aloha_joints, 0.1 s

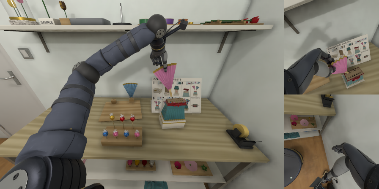R joints -49 83 63 131 86 -96 50, 331 -380 166, -41 11 -91, 88 -24 -42, 96, tips 15 -12 123, 21 106 124, 4 106 125, -13 107 122, -28 104 102. L joints 114 43 -78 87 71 -96 84, 619 237 416, 21 -27 -94, -79 -61 0, 2, tips 15 -38 124, 24 -55 125, 6 -54 125, -10 -43 56, -22 -42 51. Torso joints 633. Base. Head 34 32. Camera 124 50 567, 71 48 -52, 56 -83 0
[1.990, 0.746, -1.362, 1.523, 1.247, -1.673, 1.471, 0.02, 0.015, -0.038, 0.124, 0.024, -0.055, 0.125, 0.006, -0.054, 0.125, -0.010, -0.043, 0.056, -0.022, -0.042, 0.051, -0.849, 1.457, 1.096, 2.294, 1.508, -1.671, 0.876, 1.00, 0.015, -0.012, 0.123, 0.021, 0.106, 0.124, 0.004, 0.106, 0.125, -0.013, 0.107, 0.122, -0.028, 0.104, 0.102, 0.633, 0.000, 0.000, 0.000, 0.596, 0.551]

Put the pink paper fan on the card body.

[1.969, 0.757, -1.366, 1.553, 1.226, -1.648, 1.477, 0.00, 0.016, -0.050, 0.120, 0.023, -0.050, 0.123, 0.006, -0.049, 0.123, -0.010, -0.042, 0.056, -0.021, -0.042, 0.051, -0.850, 1.458, 1.096, 2.294, 1.508, -1.671, 0.877, 1.00, 0.015, -0.012, 0.123, 0.021, 0.106, 0.124, 0.004, 0.106, 0.125, -0.013, 0.107, 0.122, -0.028, 0.104, 0.102, 0.633, 0.000, 0.000, 0.000, 0.594, 0.551]
